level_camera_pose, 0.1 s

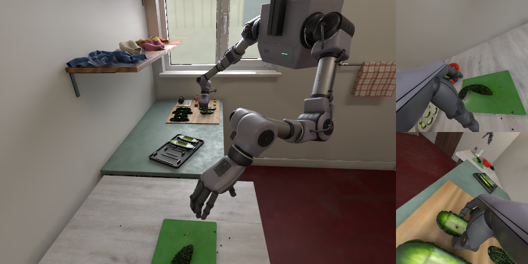R 49 641 1532, 0 100 0, -14 0 -99, 29, tips 15 15 124, 23 74 126, 5 44 74, -11 40 66, -27 38 59. L 34 435 414, 0 100 0, 93 0 37, 96, tips 15 12 123, 26 -105 124, 5 -106 125, -16 -106 122, -40 -102 103. Base. Camera 674, -1 47 88, 100 3 0
R512660633500600500486500401029t500500500i500500500m500500500r500500500l500500500 L509609354500600500593500537096t500500500i500500500m500500500r500500500l500500500 B500500500

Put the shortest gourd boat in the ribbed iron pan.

R512660633500600500486500401011t501516498i499486497m500500497r500500497l500500498
